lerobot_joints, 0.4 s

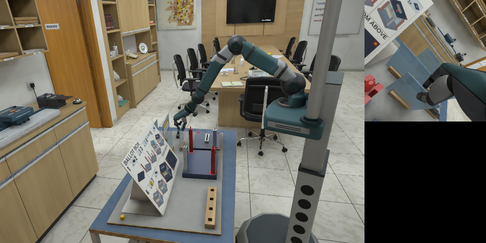R joints -15 50 100 -8 -11, 641 166 149, 4 -11 -99, 91 41 0, 0, tips 15 34 124, 17 54 126, 6 43 74. Torso joints 817. Base. Camera -136 1274 807, 52 -75 -41, -83 -55 -4
{"j1.pos": -15.2, "j2.pos": 50.2, "j3.pos": 100.4, "j4.pos": -8.0, "j5.pos": -11.0, "grip.pos": 0, "thumb_x.pos": 15.4, "thumb_y.pos": 34.0, "thumb_z.pos": 124.4, "index_x.pos": 16.8, "index_y.pos": 54.2, "index_z.pos": 126.2, "middle_x.pos": 6.2, "middle_y.pos": 43.3, "middle_z.pos": 74.5, "t1.pos": 816.7, "forward.pos": 0.0, "left.pos": 0.0, "turn_left.pos": 0.0}

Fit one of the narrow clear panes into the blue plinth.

{"j1.pos": -15.1, "j2.pos": 48.0, "j3.pos": 101.2, "j4.pos": -6.6, "j5.pos": -11.0, "grip.pos": 0, "thumb_x.pos": 15.4, "thumb_y.pos": 39.2, "thumb_z.pos": 123.7, "index_x.pos": 17.0, "index_y.pos": 48.0, "index_z.pos": 124.6, "middle_x.pos": 6.2, "middle_y.pos": 43.3, "middle_z.pos": 73.5, "t1.pos": 816.7, "forward.pos": 0.2, "left.pos": 0.0, "turn_left.pos": 0.0}
